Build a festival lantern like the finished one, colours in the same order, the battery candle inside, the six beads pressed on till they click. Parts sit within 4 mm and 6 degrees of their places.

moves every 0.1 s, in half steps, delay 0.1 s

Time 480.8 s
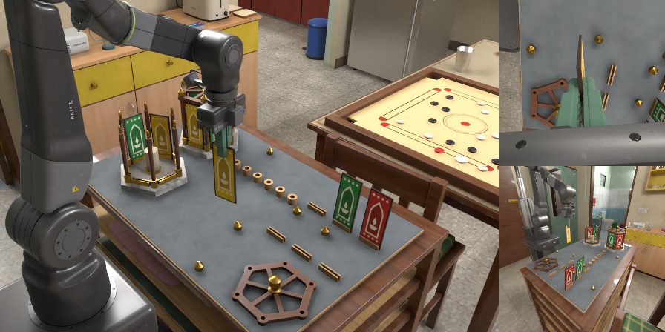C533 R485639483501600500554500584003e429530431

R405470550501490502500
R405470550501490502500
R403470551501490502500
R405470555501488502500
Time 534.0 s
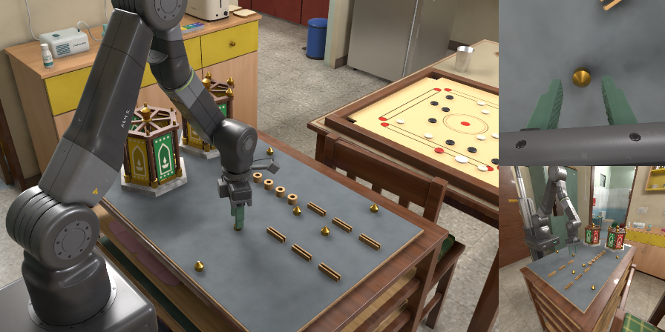C533 R495695489500600500525500403040e459552469

R499526498
R499512498
hold
hold
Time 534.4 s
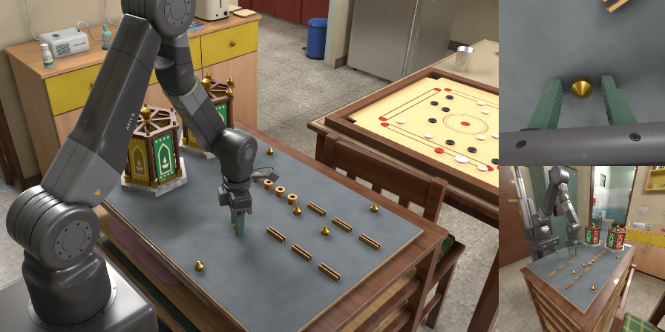C533 R495700489500600500525500403040e461556473

R499498498502500499460
hold
hold
hold
hold
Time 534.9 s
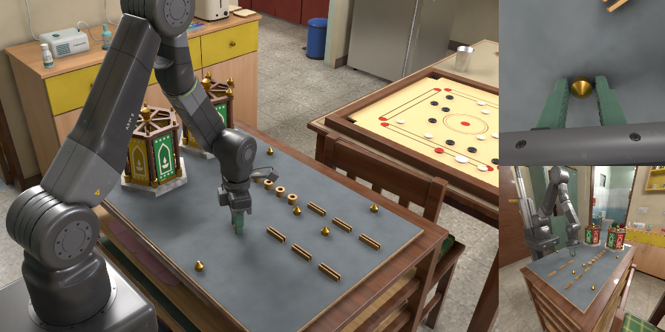C533 R495700489500600500525500403020e461556473

hold
R499492498
R497478500
R489456506
R474432518
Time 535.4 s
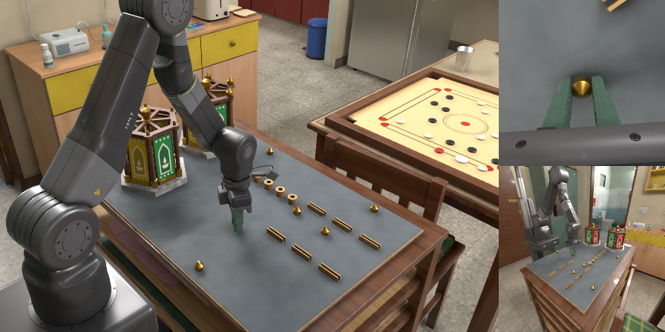C533 R494698489500600500525500403020e460555472

R455422533
R440424543
R433428551
R428432554
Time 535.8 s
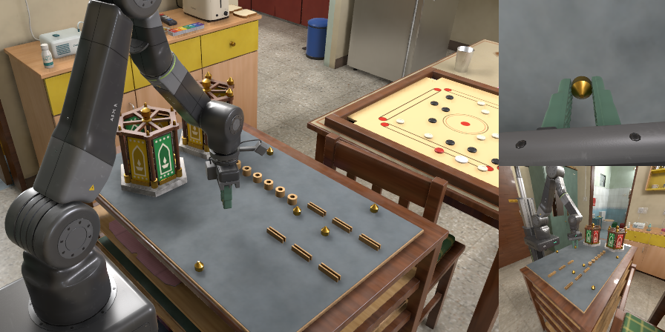C533 R486682496501600500525500403020e447545465

R425438554
R424442555
R425442557
R424444558
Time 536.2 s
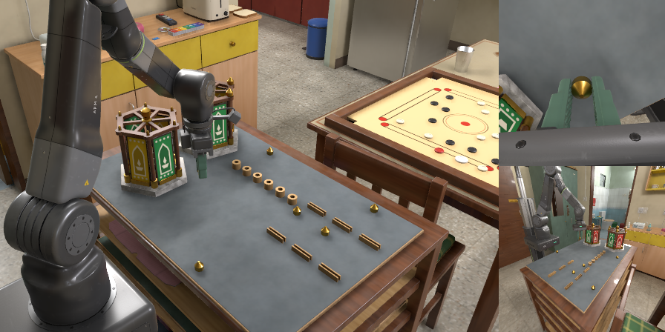C533 R470669508501600500525500403020e434539460

R422446557
R421446558
R421448558
R422450559
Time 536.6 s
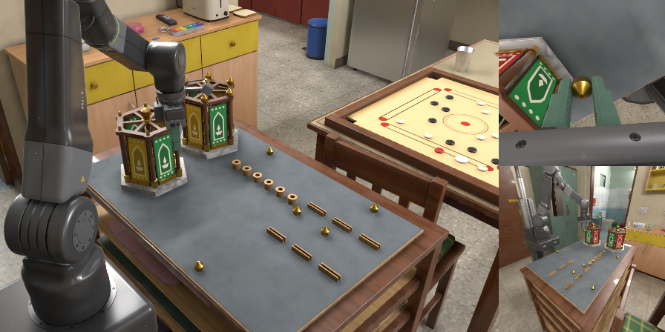C533 R453657521501600500525500403020e425537457

R422452559
R419454559
R418458560
R419462562
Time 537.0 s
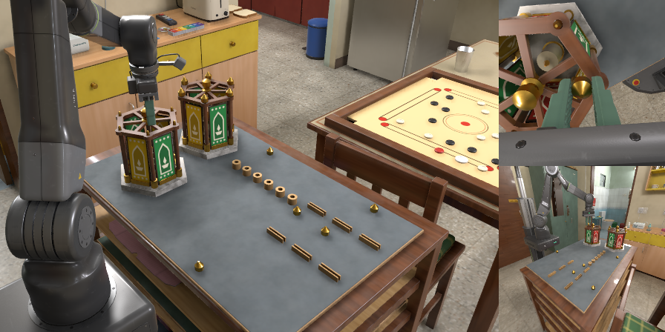C533 R436647534501600500525500403020e418537459

R419474562
R418488560
R432508549
R458526531
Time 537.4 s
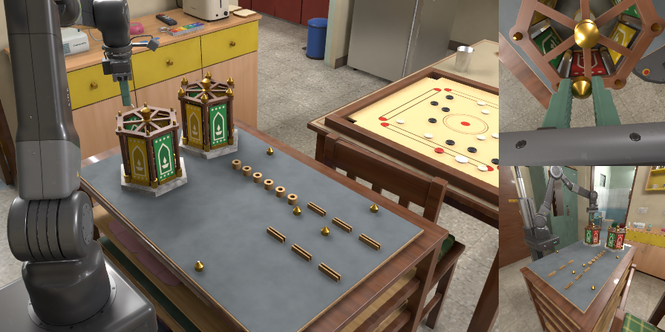C533 R418641548501600500525500403020e411541465

R481534515
R494532505
R499524498
R500510497
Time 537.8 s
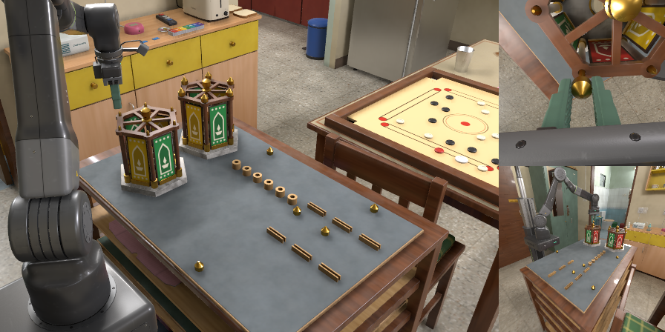C533 R411648553500600500525500403020e408544471

hold
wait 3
R502498496
hold
hold
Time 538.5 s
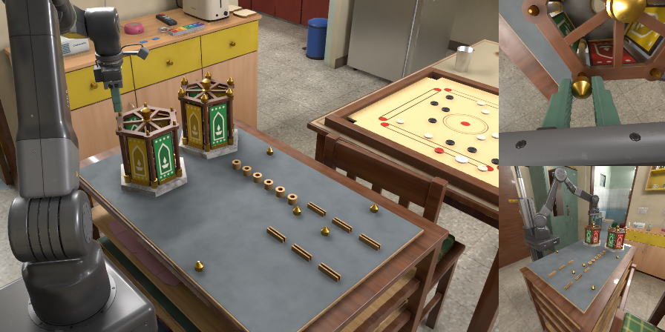C533 R412649553500600500525500403020e408544472

hold
R502508499
R503518500
R503522500
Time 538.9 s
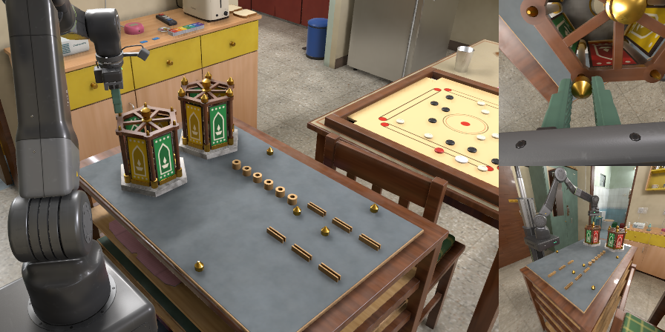C533 R412650553500600500525500403020e408545472

R502518499500500500510
R500508497500500500509
hold
R500504497
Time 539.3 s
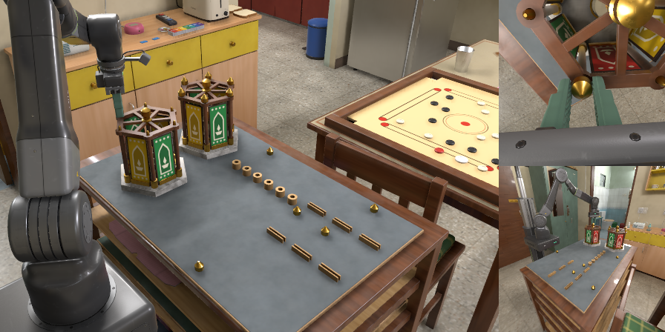C533 R412653553500600500525500403029e408546474

R500496497
R500470497
R502448499
R500460497
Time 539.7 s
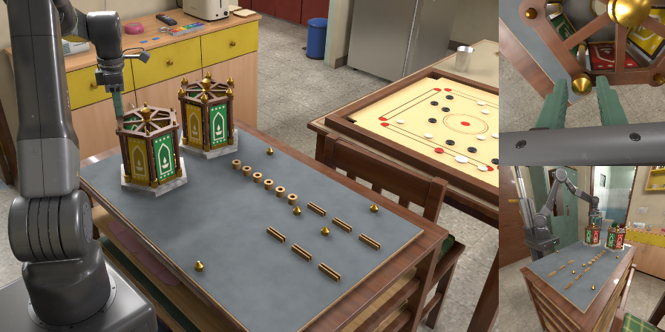C533 R412650553500600500525500403029e408545473

hold
hold
R502500499500500500471
hold
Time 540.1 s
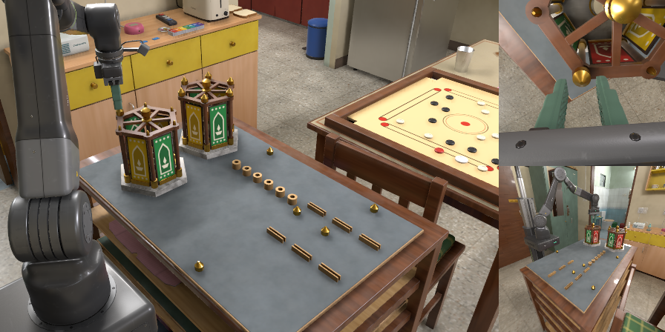C533 R412647553500600500525500403029e408544471

hold
R500498497
hold
hold
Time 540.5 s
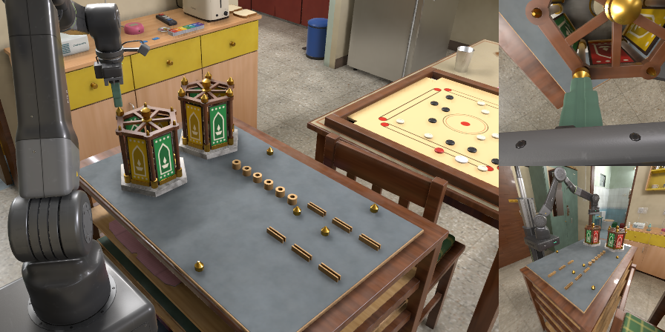C533 R412647553500600500525500403000e409544471

R500500497
R500508497
R500518497
R500522497
R500526497
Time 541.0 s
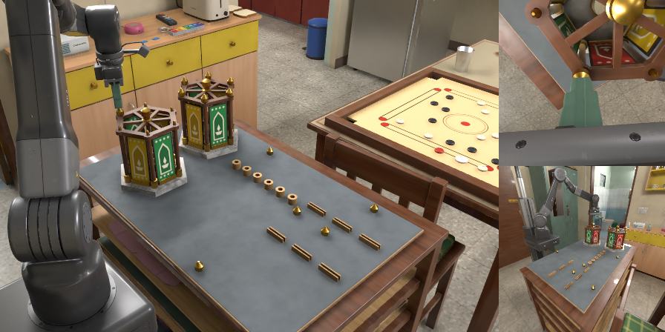C533 R412648553500600501525501403000e408544472

R500528497
hold
hold
R502526496
hold
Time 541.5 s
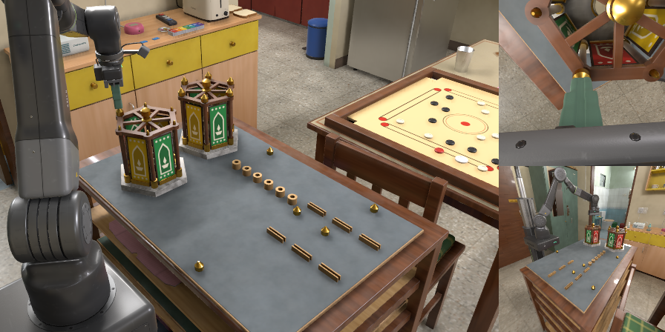C533 R412648553500600501525501403000e408544472

R502518496
R502504496
R514486499
R538464506498498501500
R567456513500496500540
R592472519500496500500
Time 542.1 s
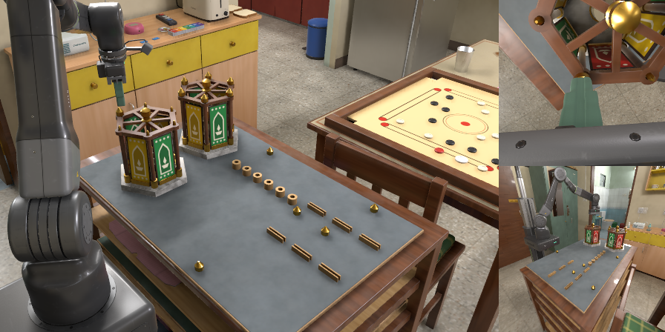C533 R415645554500600500526500403000e410544471

R603490523500496500500
R607496525500496500500
R607498525500496500500
R608500524502496499500
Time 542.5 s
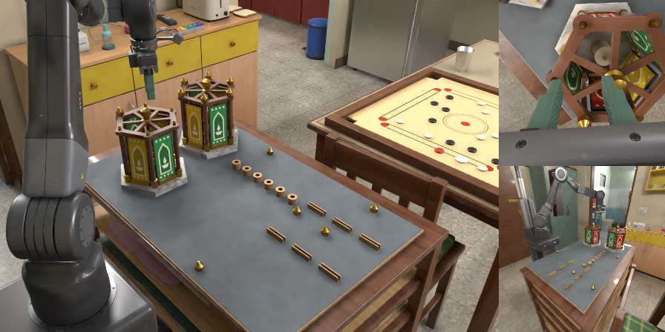C533 R436641559500600500529500404040e419546476

R607502522502496499500
R605502524502496499500
R605504524500496500500
R605508524500496500500
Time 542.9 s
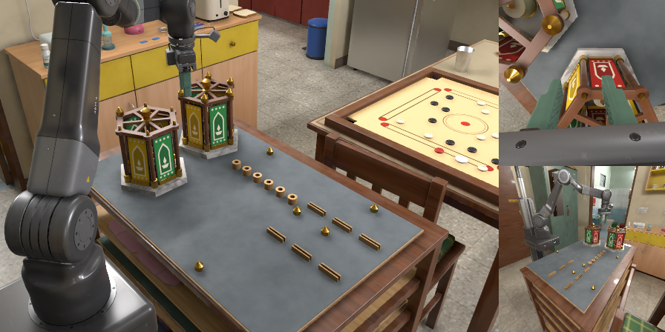C533 R460642565500600500532500405040e429552483

R605512524500496497500
R604518522500496497500
R601526522500496500500
R599536521500496500500
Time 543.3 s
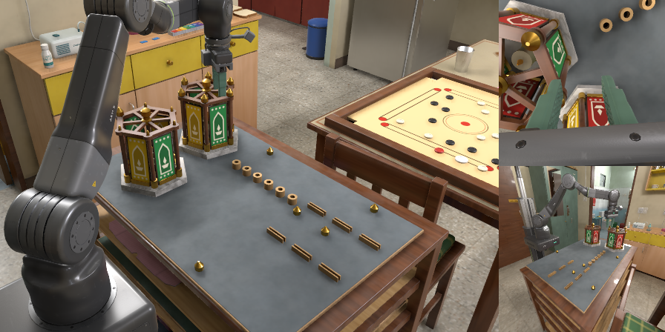C533 R483644571500600500535500406040e441562491

R593548521502496499500
R587558520502496499500
R576570516502496499500
R565582515502496499500
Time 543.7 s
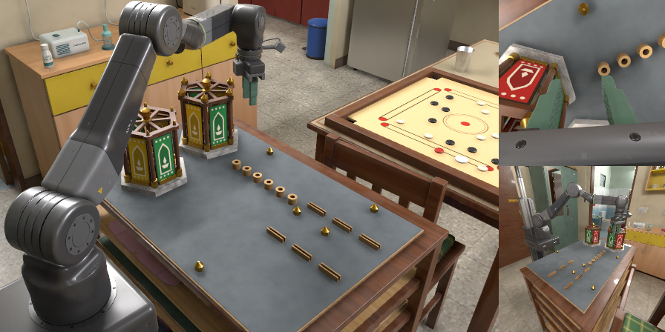C533 R503655576500600500537500407040e453578500

R552590510502496499500
R538598506500496500500
R524590504
R514574502502498499500
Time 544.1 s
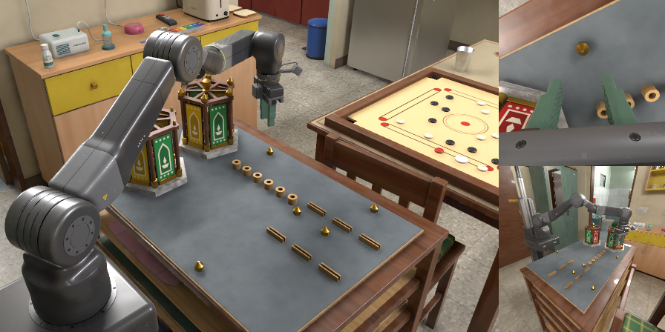C533 R515674579500600499540500408040e461595506

R506552498502498499500
R500538497
R500524497
R500510497
